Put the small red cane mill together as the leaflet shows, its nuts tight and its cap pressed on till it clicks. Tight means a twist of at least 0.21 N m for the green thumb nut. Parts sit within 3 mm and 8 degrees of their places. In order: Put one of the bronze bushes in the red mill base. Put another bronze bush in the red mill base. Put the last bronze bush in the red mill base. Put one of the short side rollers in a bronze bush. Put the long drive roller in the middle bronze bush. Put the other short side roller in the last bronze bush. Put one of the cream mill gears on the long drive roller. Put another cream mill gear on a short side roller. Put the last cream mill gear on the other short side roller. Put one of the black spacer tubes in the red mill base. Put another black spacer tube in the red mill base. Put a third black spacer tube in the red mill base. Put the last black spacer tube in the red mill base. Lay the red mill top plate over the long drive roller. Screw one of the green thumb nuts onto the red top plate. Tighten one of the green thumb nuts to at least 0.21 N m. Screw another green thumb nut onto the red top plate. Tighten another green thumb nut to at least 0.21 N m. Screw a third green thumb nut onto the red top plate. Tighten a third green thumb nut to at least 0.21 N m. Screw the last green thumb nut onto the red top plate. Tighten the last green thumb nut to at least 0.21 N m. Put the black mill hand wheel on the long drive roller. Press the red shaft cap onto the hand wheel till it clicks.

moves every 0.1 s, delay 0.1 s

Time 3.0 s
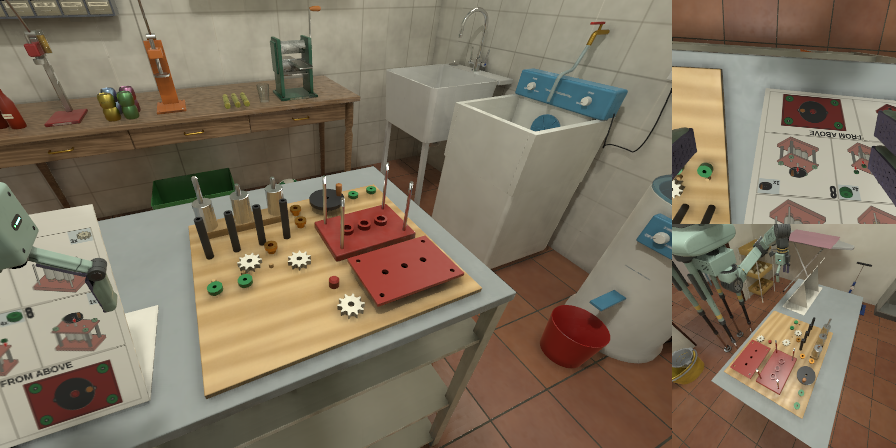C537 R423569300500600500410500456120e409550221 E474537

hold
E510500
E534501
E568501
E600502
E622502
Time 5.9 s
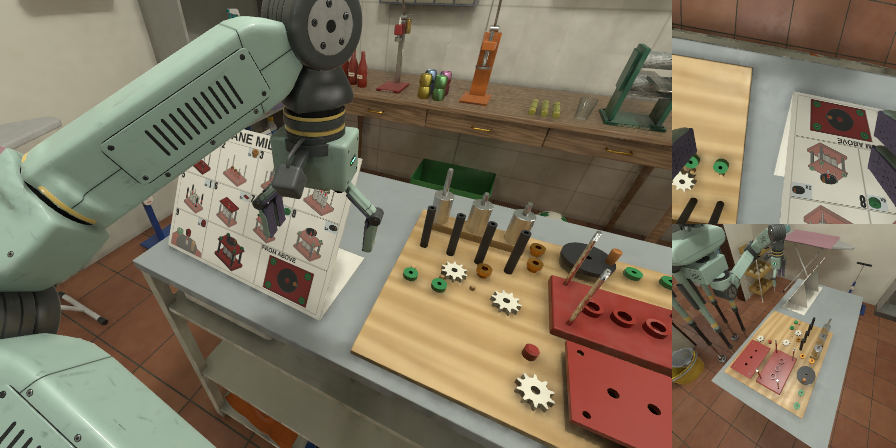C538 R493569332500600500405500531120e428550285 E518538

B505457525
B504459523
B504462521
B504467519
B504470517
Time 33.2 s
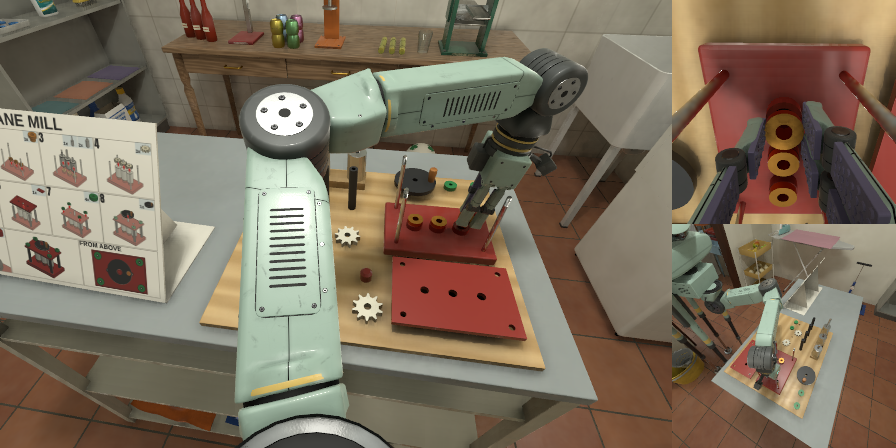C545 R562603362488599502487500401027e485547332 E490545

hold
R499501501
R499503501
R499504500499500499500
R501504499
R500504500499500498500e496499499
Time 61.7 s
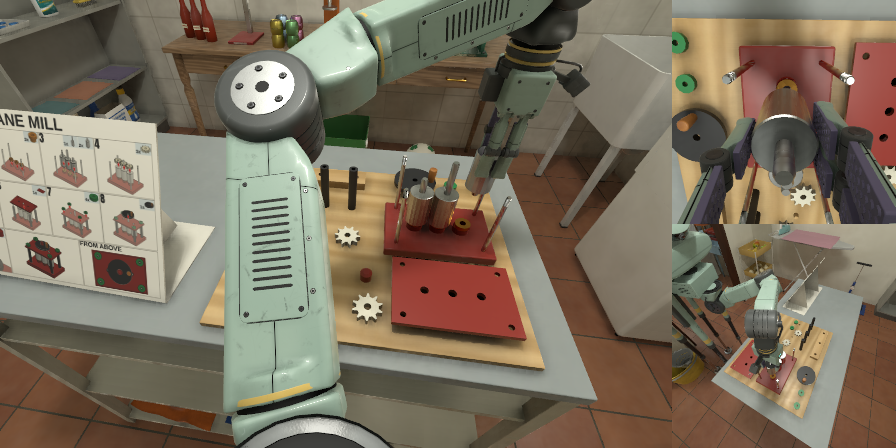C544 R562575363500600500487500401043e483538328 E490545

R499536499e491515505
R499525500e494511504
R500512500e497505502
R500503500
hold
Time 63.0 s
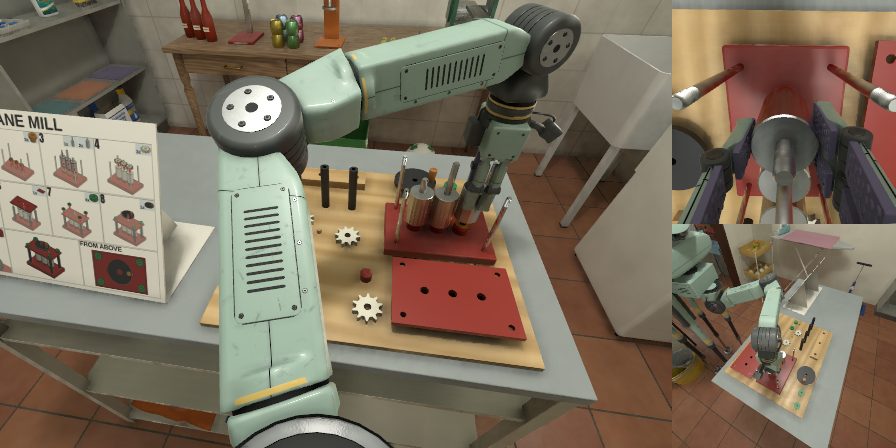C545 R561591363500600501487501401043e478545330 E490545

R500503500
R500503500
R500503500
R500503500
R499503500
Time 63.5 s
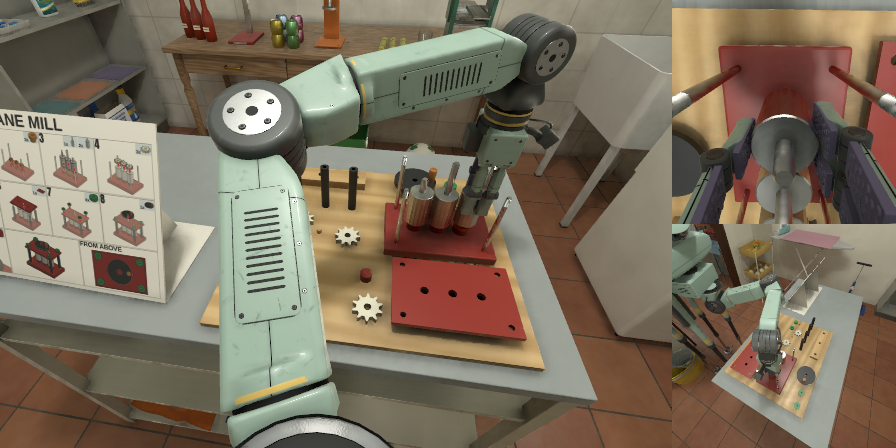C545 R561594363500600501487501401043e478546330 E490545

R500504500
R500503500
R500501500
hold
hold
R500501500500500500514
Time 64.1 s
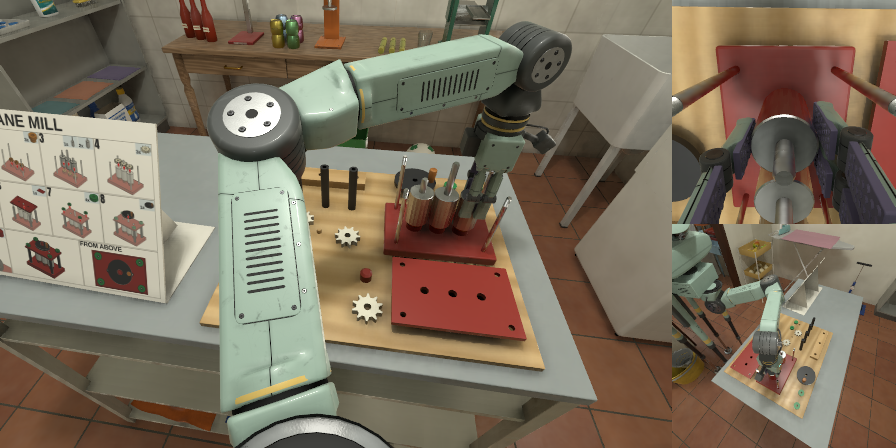C544 R561596363500600501487501401043e477547331 E490545

R500501499500500500509
hold
R500500500
hold
hold
hold
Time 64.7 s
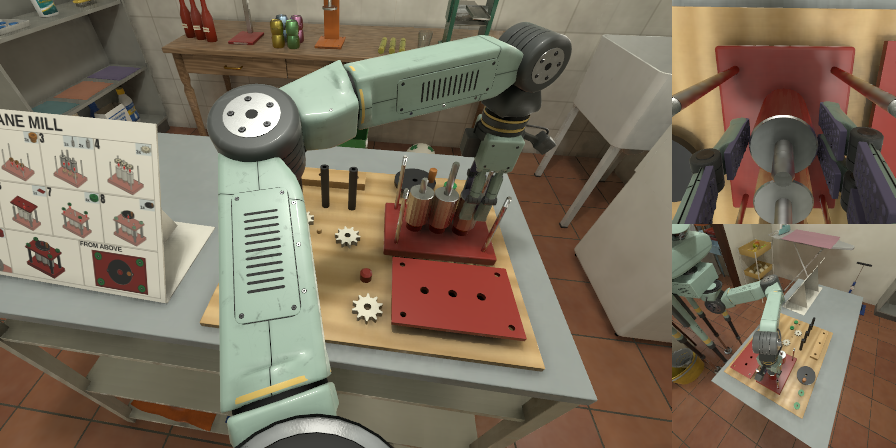C544 R561596363500600501487501401052e477547331 E490545

R500491500
R500481500499500500500
R500474500
R500471500
R500466500
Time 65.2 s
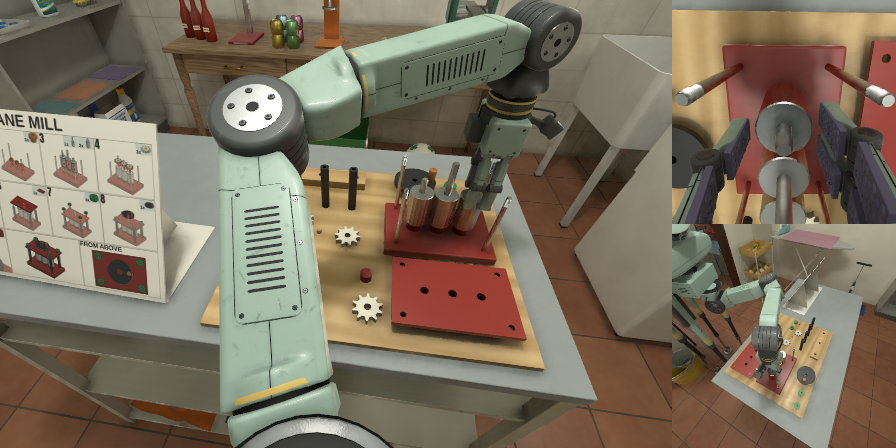C544 R561588363500600500487500401052e478544330 E490545

R499465499
R495472499
R489482500500500500514
R476488500
R463491500500501500500
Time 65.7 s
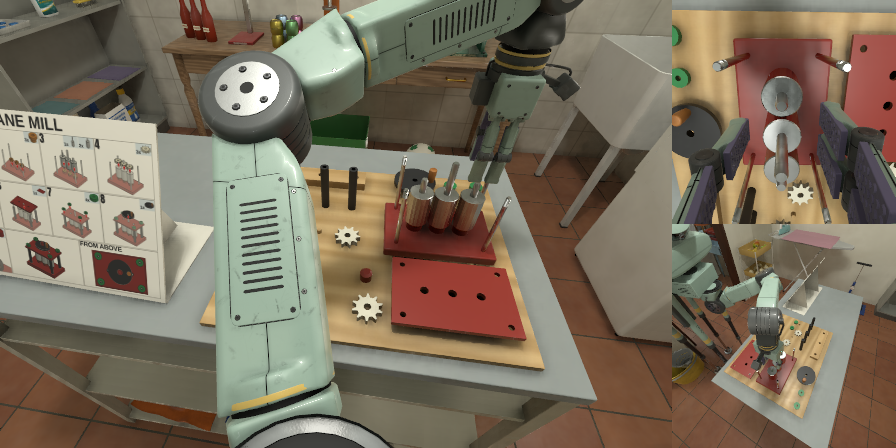C544 R558574363500600500487500401055e479538327 E490545

R451492499
R446494499
R446498499
R446503499500501501500
R448510499
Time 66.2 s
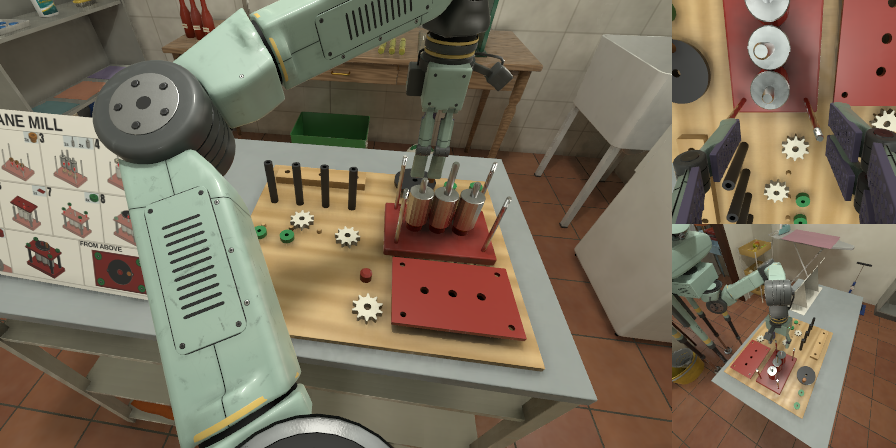C544 R532571362501600500486500401066e459538320 E490545

R449517499
R454526499
R461534499499501500500
R471543500
R478549500
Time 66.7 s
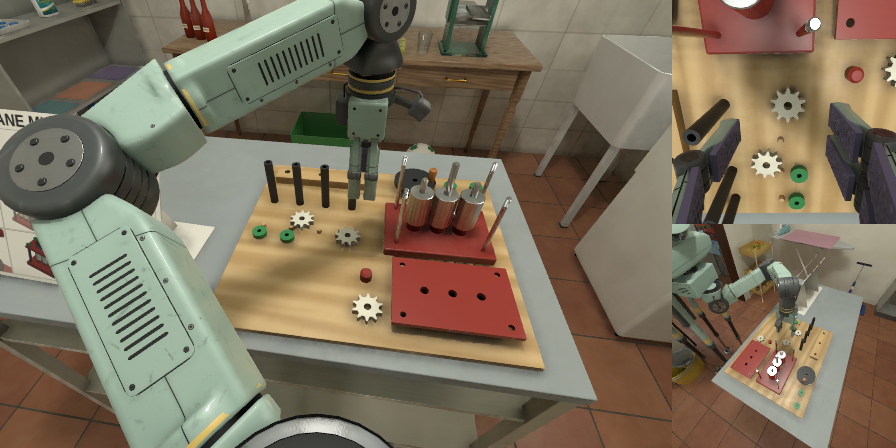C544 R509584362500600500484500401066e440546311 E490545

R489549500
R494548499
R498537500
R500524500
R501512500
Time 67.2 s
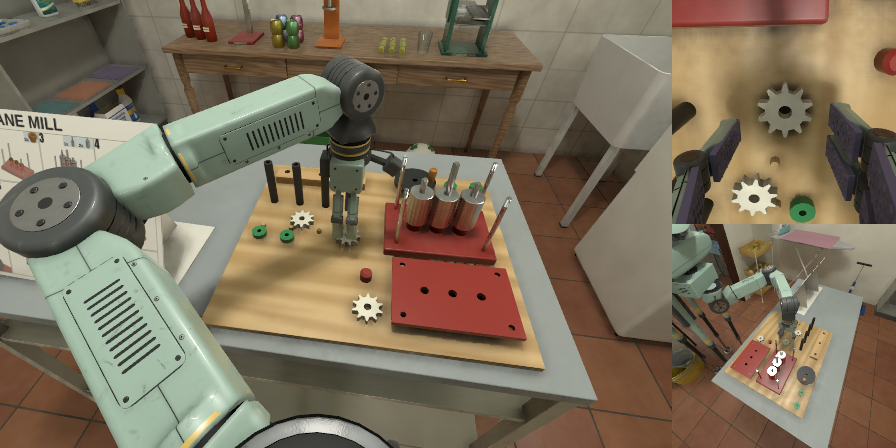C545 R504606362500600500484500401066e432558309 E490545

hold
R500500500
hold
R500501500
R500508500
R500515499
R500517499
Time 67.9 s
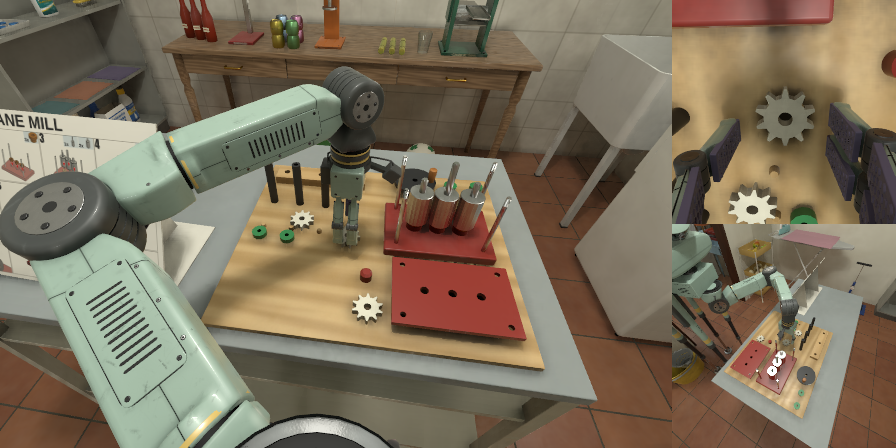C544 R504610362500600500484500401066e431561309 E490545

R500515500
R500509500
hold
hold
R500500500500499500476
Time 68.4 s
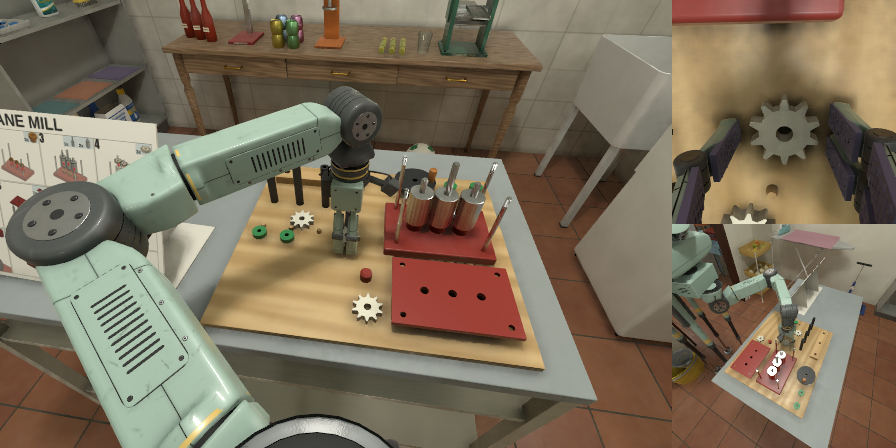C544 R504616361500600500484500401066e431563309 E490545

hold
hold
hold
hold
hold
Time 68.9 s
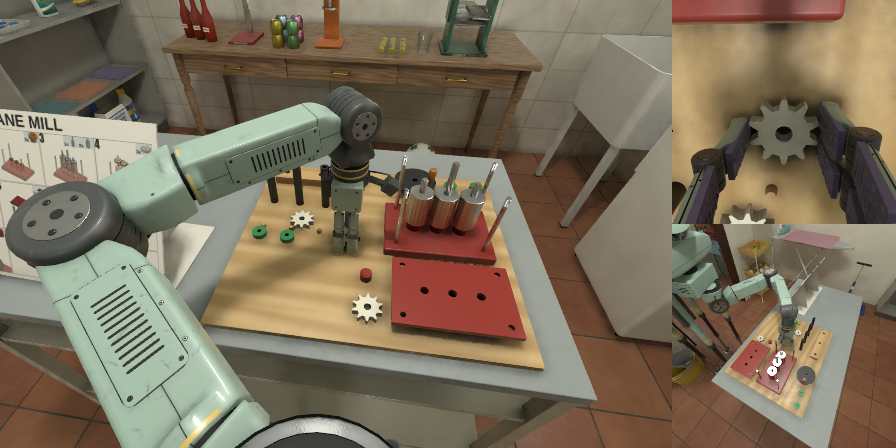C544 R504616361500600500485500401050e431563309 E490545

hold
hold
hold
R500500500500500500490
hold
hold
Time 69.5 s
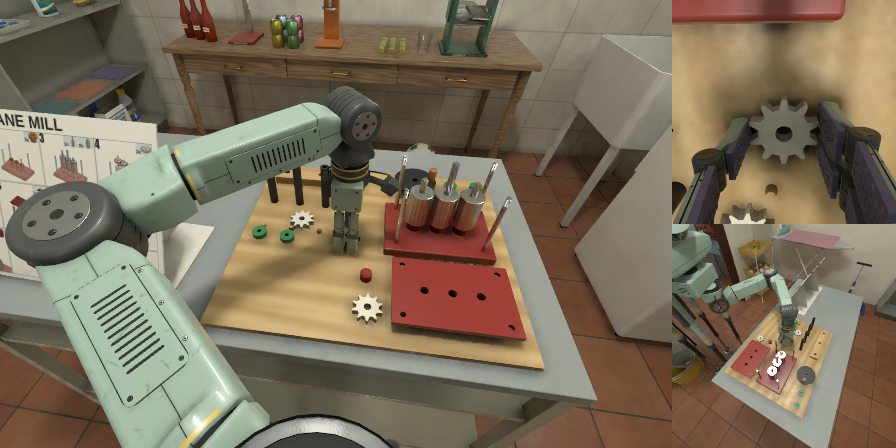C544 R504616361500600500485500401049e431563309 E490545

hold
hold
R500490500
R500479500
R500466500
R501457500
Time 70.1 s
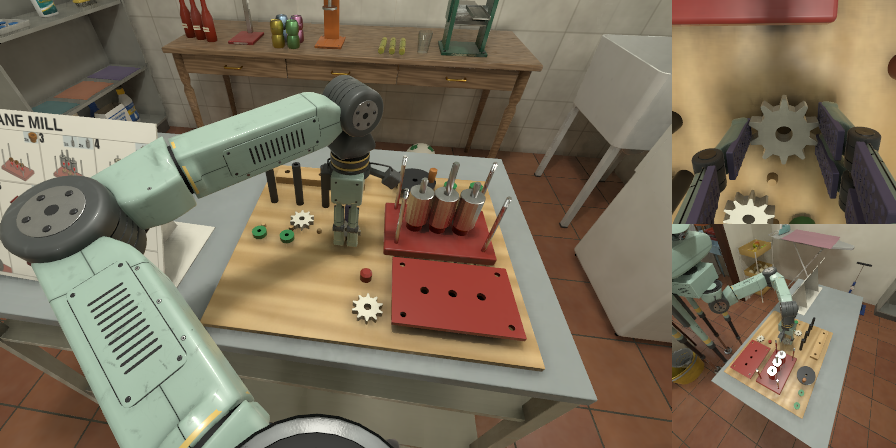C544 R504610361500600500485500401049e431561309 E490545

R503451500
R508449501
R515450501
R523454502
R532459502
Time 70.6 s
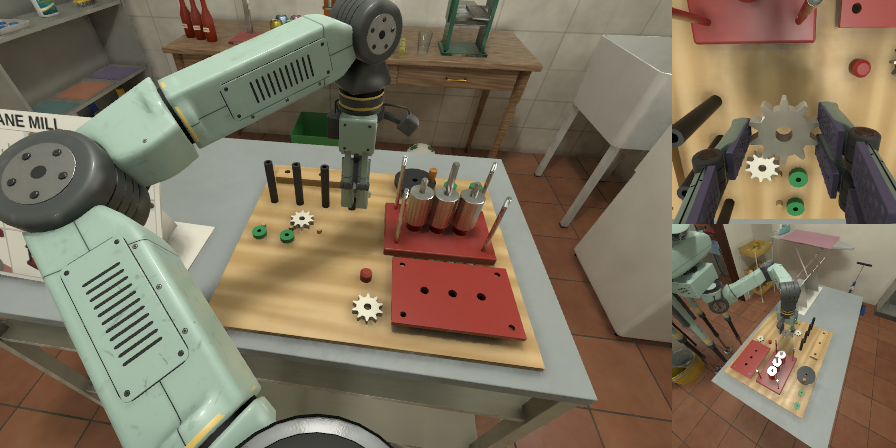C544 R508585362500600500485500401049e437549310 E490545

R539465503
R544473503
R548479503500499500500
R550485503
R551489504501499500500
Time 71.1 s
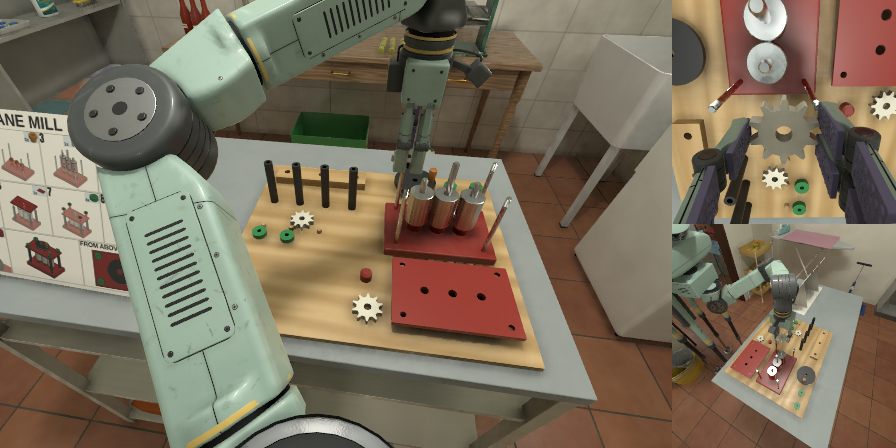C544 R530569363500600499486499401049e455538318 E490545

R545494503
R536499502
R522505502
R511508501
R503507500
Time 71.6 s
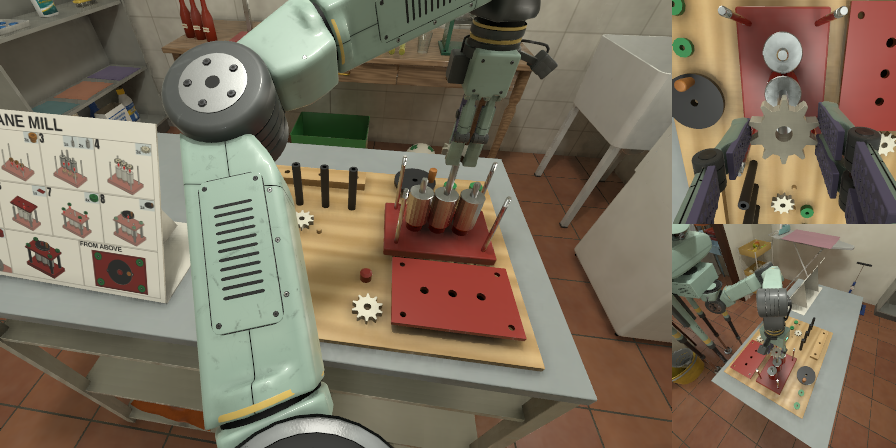C544 R549568364499600500487500401049e473535324 E490545

hold
hold
hold
R500504500
R500507501
R500510501
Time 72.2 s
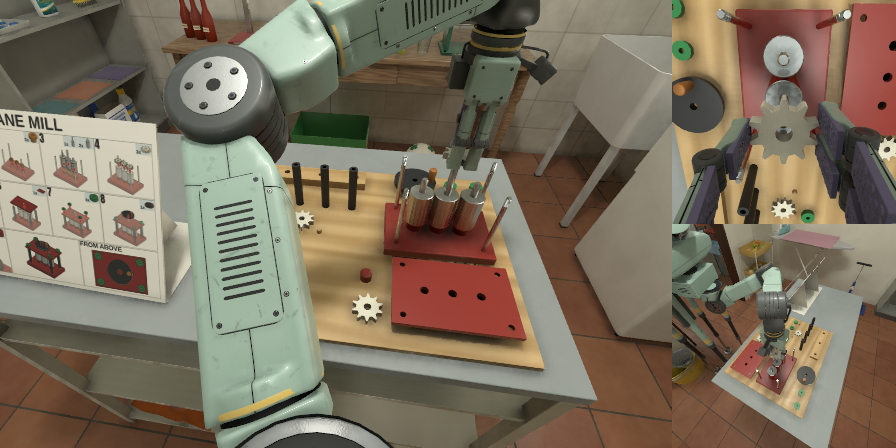C544 R549570364500600500486500401049e473536325 E490545

R500511500
R500518500
R500524500
R500529500
R500528500
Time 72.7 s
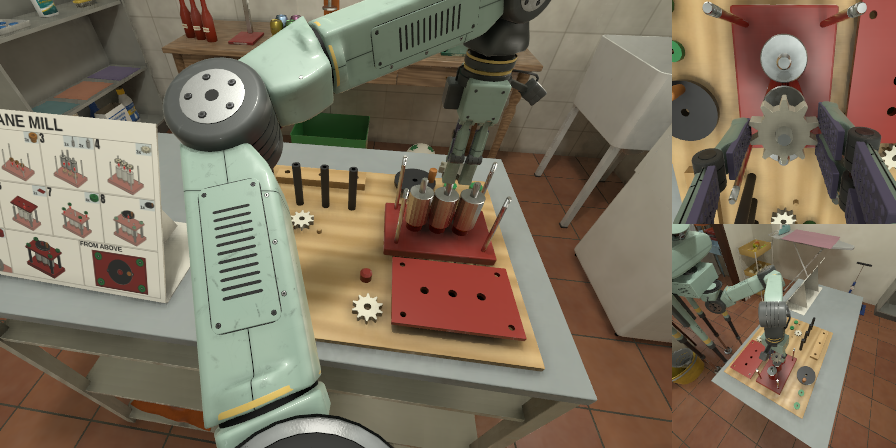C544 R549578365499600500487500401049e471540326 E490545

R500522500
R500514500
R500507500
hold
hold
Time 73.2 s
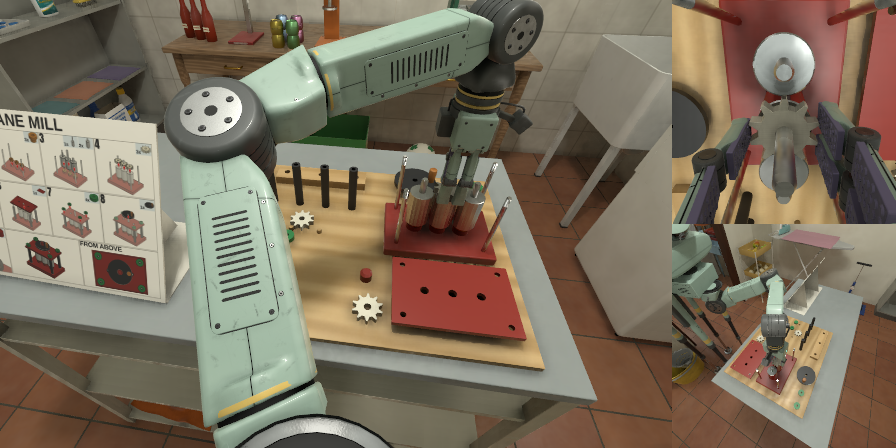C544 R549588364500600500486500401049e469544327 E490545

R500500500500499500515
R500500500500499500508
hold
hold
hold
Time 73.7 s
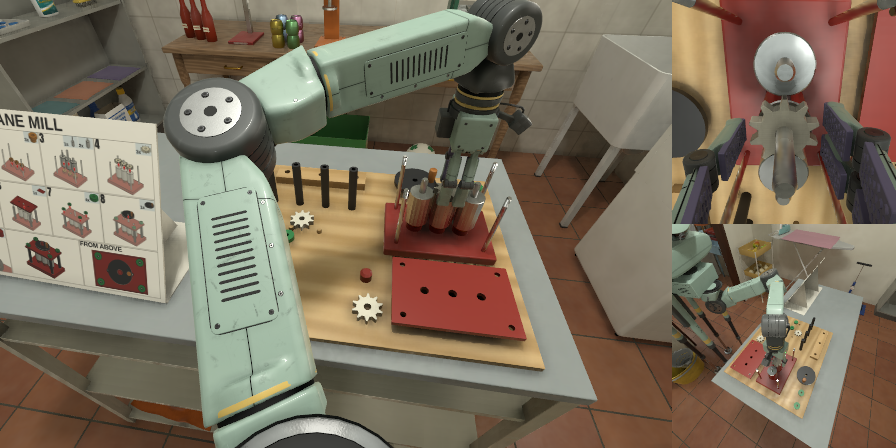C544 R549588364500600500487500401058e469544327 E490545

hold
R500491500
R499483499
R494480497500501500500
R487483494500502500508
R475485488500504500500
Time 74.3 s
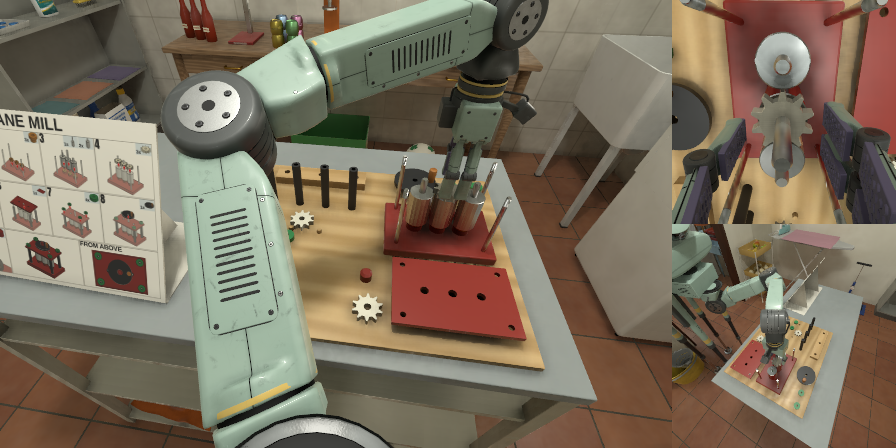C544 R549583364500600500487500401058e469542326 E490545

R466485481500506500500
R460485474500507500500
R459487469499508500500
R460491464499508500500
R463495461499508500500
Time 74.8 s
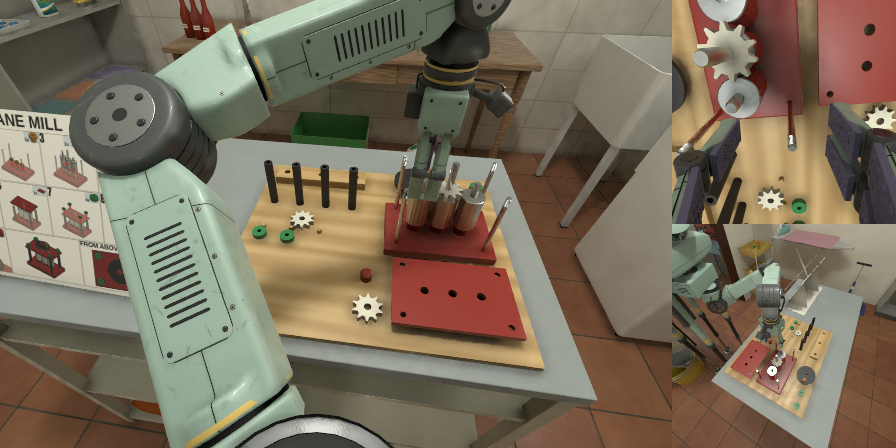C544 R532575353500600501477501403066e452540317 E490545

R467502458499507501500
R471510456499507501500
R477522458499507501500
R482532462499506500500
R488542469498505500500
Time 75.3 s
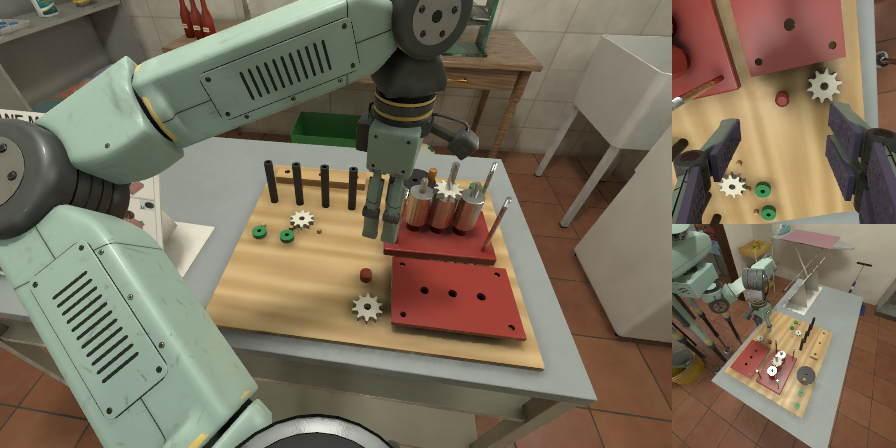C544 R515578332500600501464501407066e434545305 E490545

R492547477498504500500e482516486
R496548485e487506486
R497546491500501500500e491508491
R499537495
R500526498
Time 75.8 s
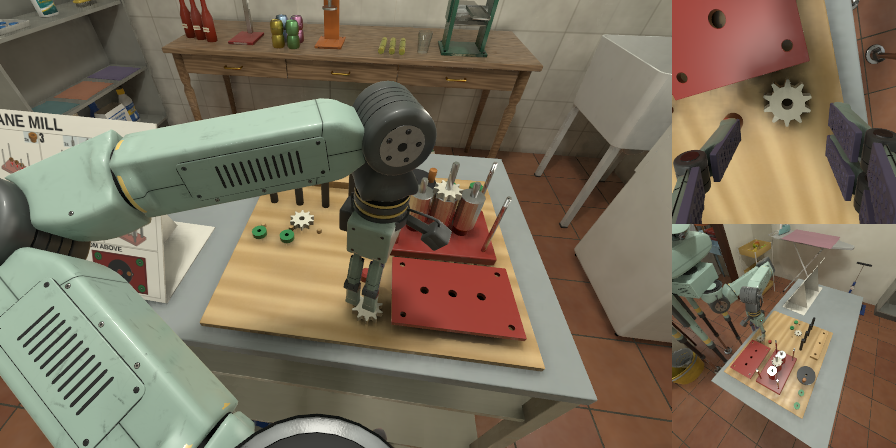C544 R511602321500600500459500409066e425552298 E490545

R500512500
R500504500
R500500500
hold
R500501500
R500508500
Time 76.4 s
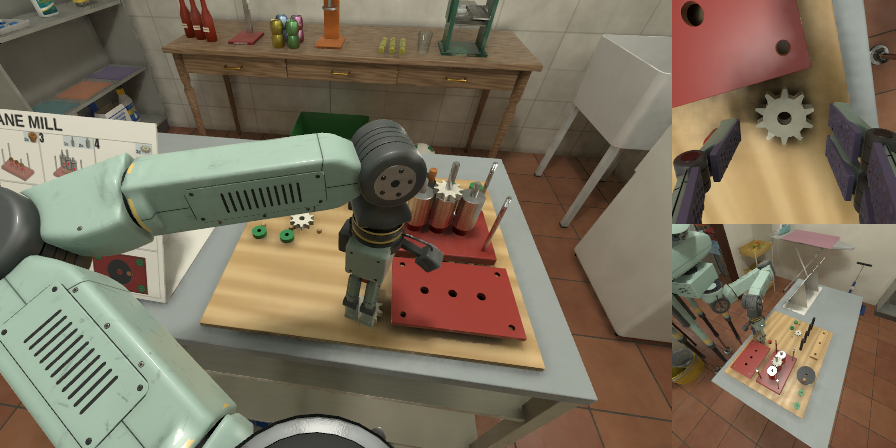C544 R511608321500600500458500409066e424555298 E490545

R501515500
R501517499
R500514499
R500509499
hold
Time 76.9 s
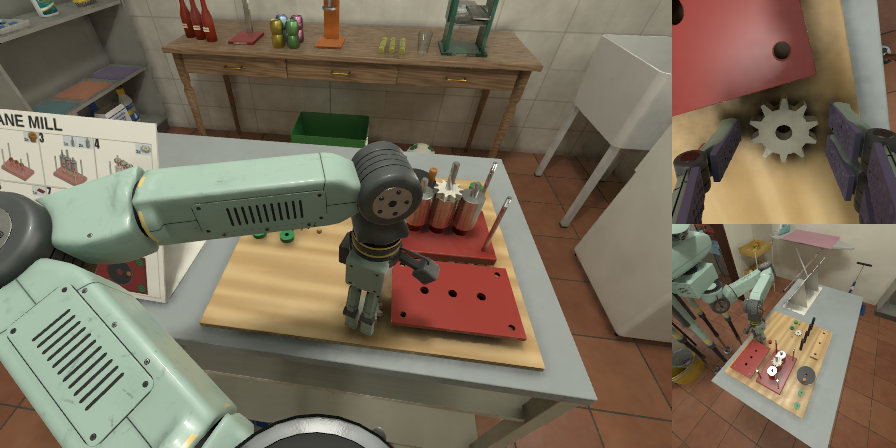C544 R511615320500600500458500409066e424558299 E490545

hold
R500500500500500500476
hold
hold
hold
hold
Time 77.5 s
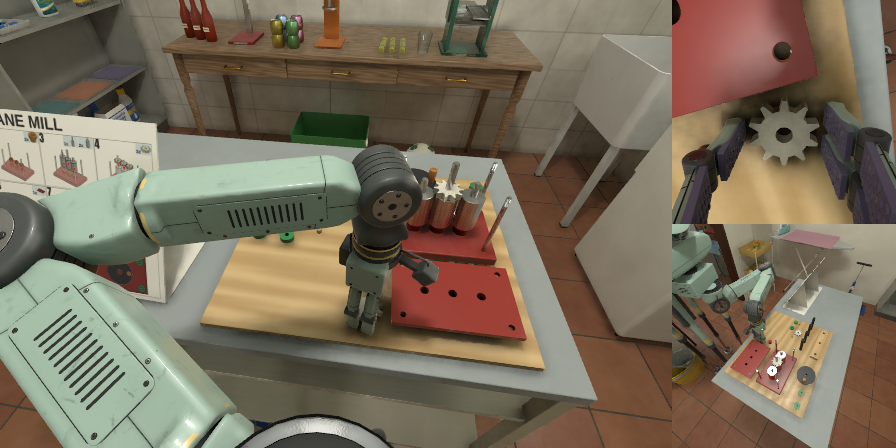C544 R512616321500600500458500409055e424559299 E490545

hold
hold
hold
hold
hold
R500490500
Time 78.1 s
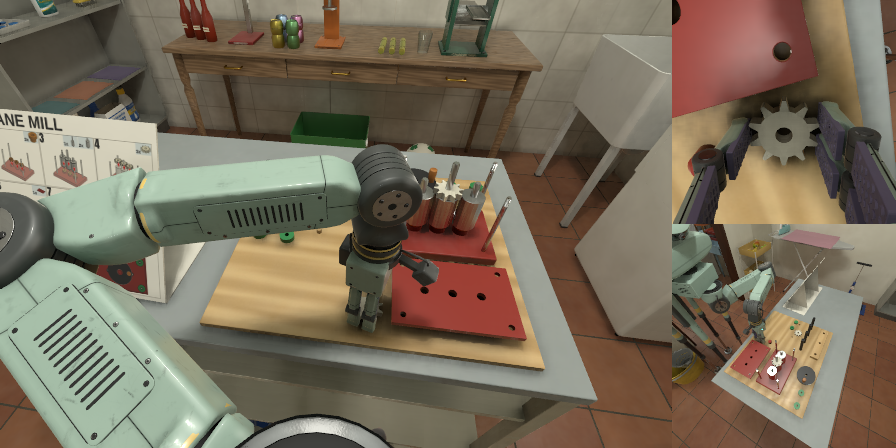C544 R512616321500600500458500409049e424559299 E490545

R500478500
R500464501
R500454502
R503448506
R507448511
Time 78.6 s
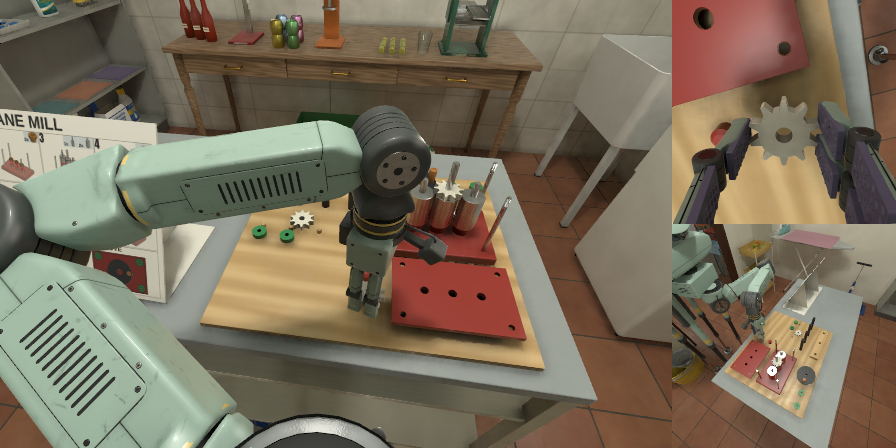C544 R512602321500600501458501409049e425553298 E490545

R513450520
R517457528
R522466536
R525474542
R527483545501501500500
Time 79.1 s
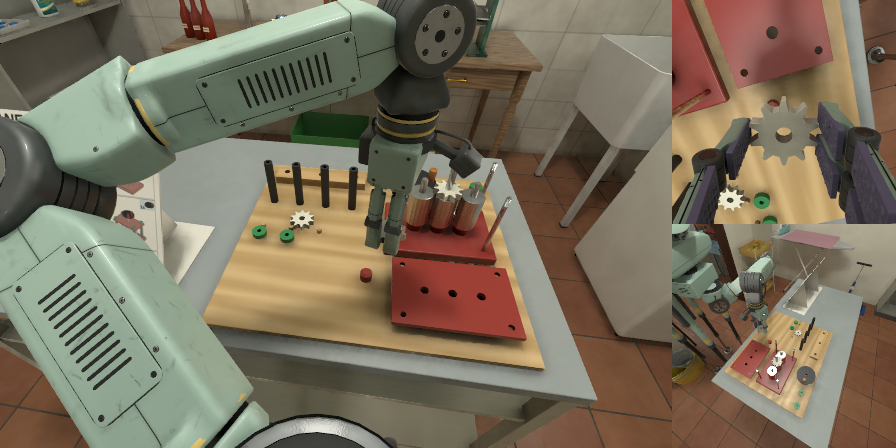C544 R519578332500600499458500409049e436541305 E490545

R528489548501501500500
R529495549
R528499548
R525505542
R520511534
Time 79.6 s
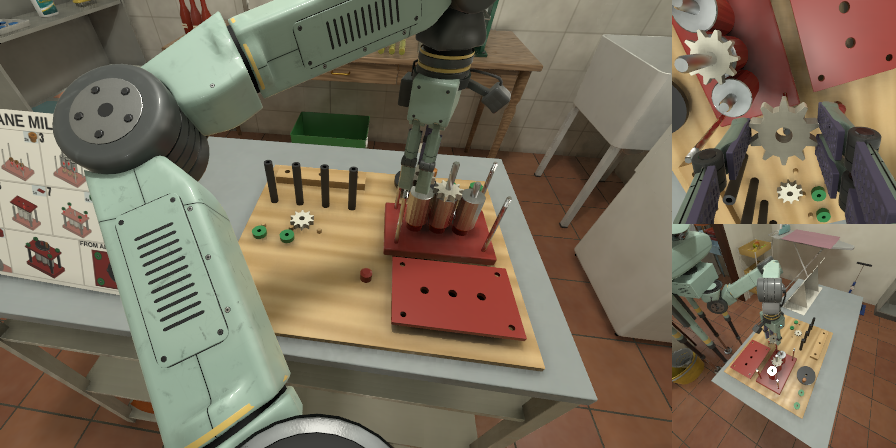C544 R533573356500600499458499409049e456538318 E490545

R512515521
R505516509
R501511503
R500505501
hold
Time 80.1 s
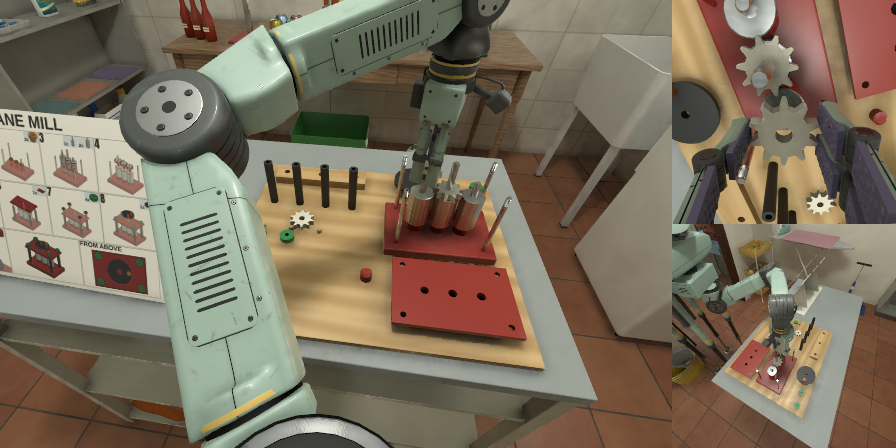C544 R538579366500600500458500409049e462541323 E490545

hold
R500503500500501500500
R501506500500502500500
R501508500
R500509500
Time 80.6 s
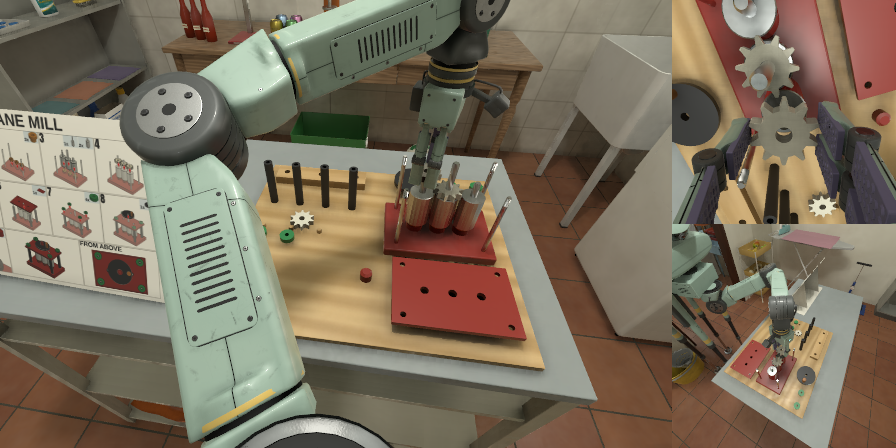C544 R538580366500600500456500410049e462542323 E490545

R500513500
R500516500
R500514500
R500511500
R500511500
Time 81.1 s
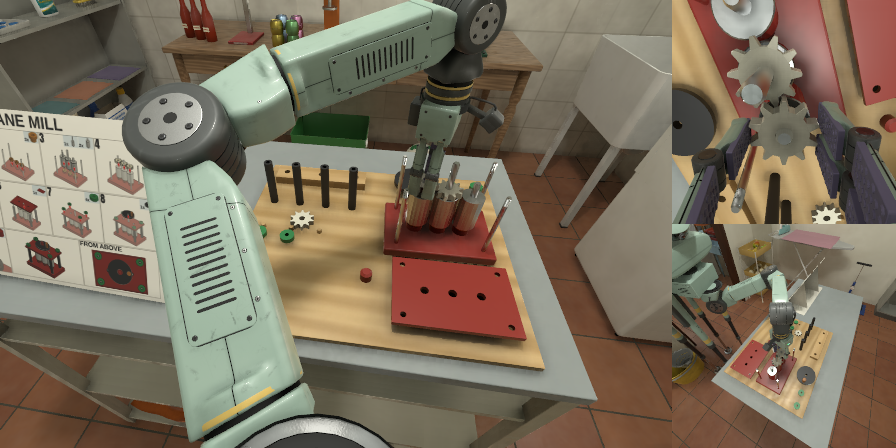C544 R539586366501600501456501410050e461544324 E490545

hold
hold
R499505500
R499502500
R499500500
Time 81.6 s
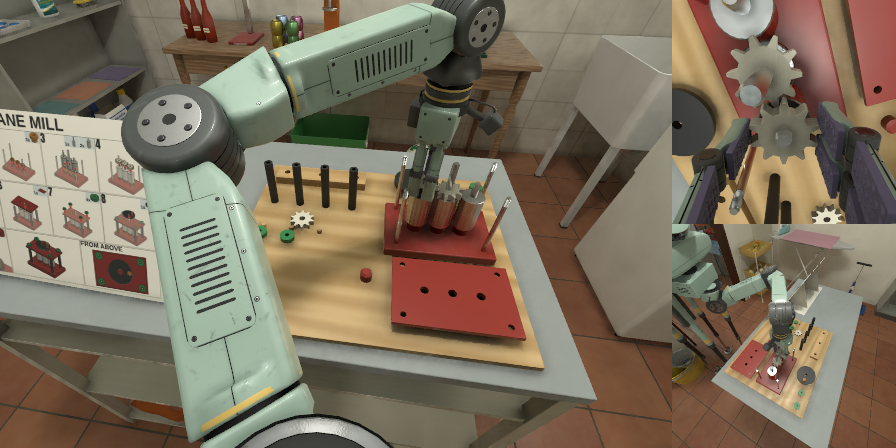C544 R539586366501600501456501410050e460544324 E490545

R499498500
hold
R499498500
hold
hold
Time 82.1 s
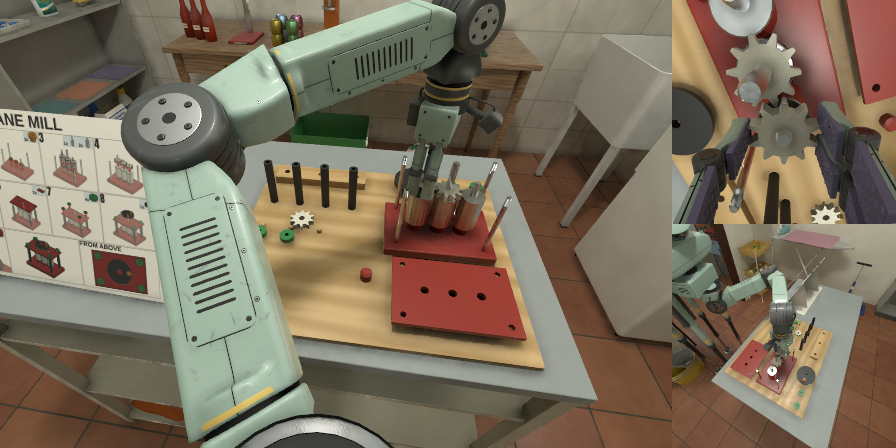C544 R538586366500600500456500410049e461544324 E490545

hold
R500499500501500502500
R501500500502500505500
R501500499502499506500
R500501500502499505500
R500502500
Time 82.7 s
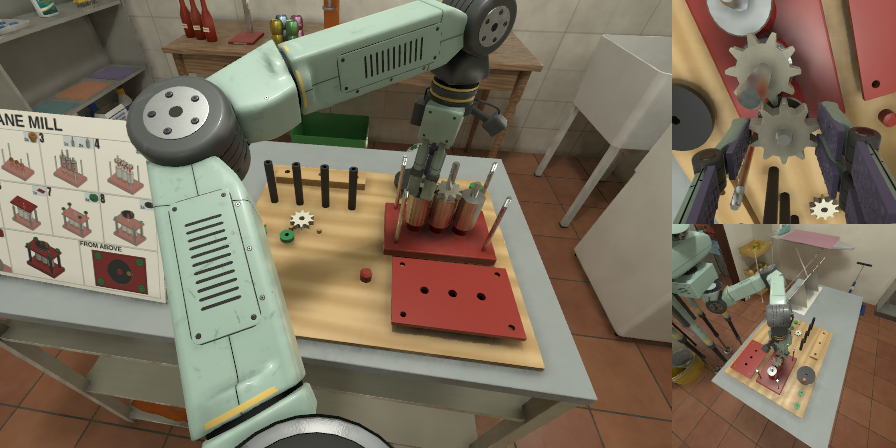C544 R538586366495600502456500410049e463542324 E490545

R500504500501500501500
R500505500
R500505500
R500504500
R500504500
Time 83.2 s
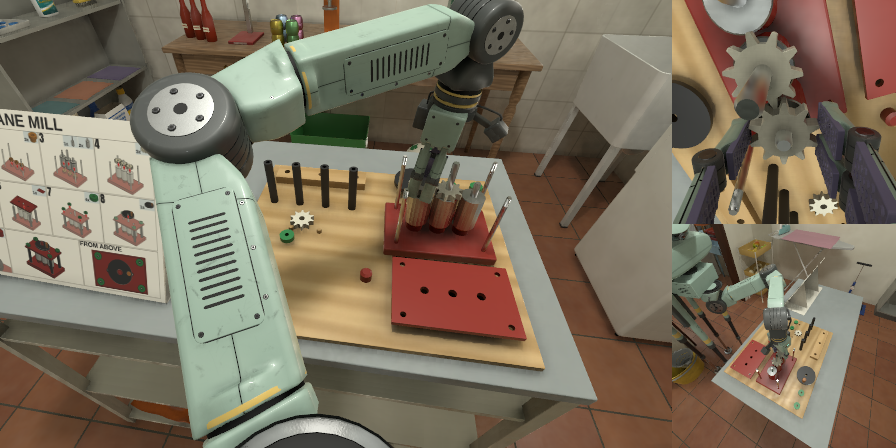C544 R538587366492600504457500410049e463542324 E490545

hold
hold
hold
R499500500500500500515
R499500500500500500508
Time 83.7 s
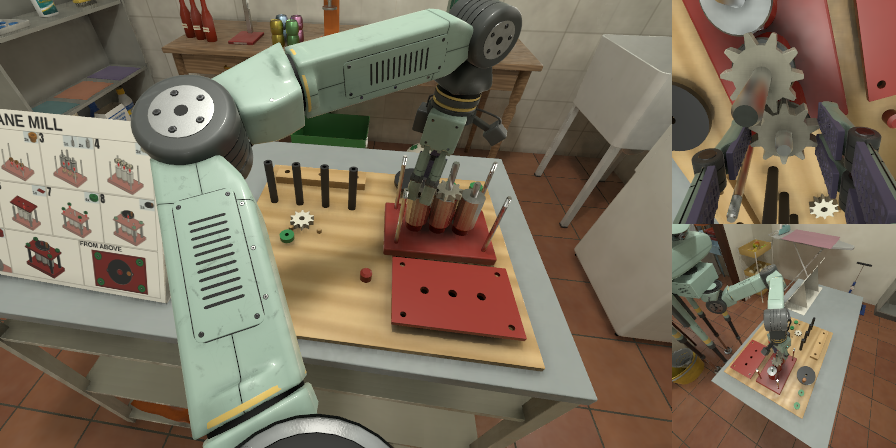C544 R538588366492600504457500410049e463542324 E490545

hold
hold
hold
hold
R500490500
R500479500
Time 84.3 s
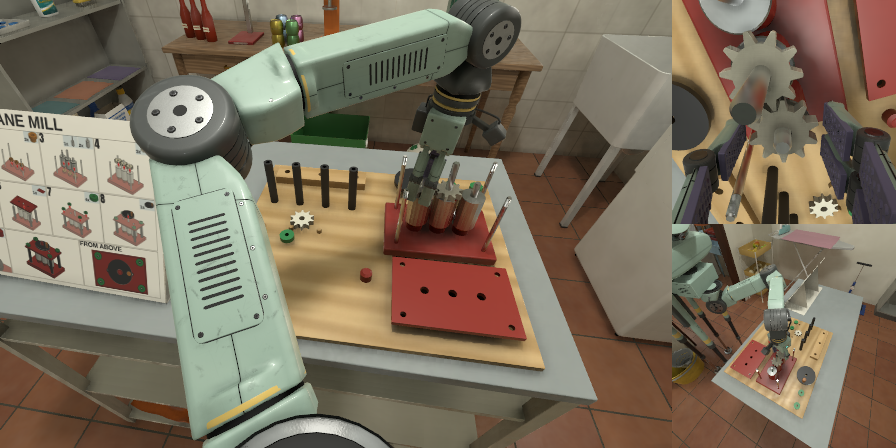C544 R538588366492600504457500410058e463542324 E490545

R501470500
R500470500500501500500
R494477501500504500500
R486488502499507500508
R477496504499512499500
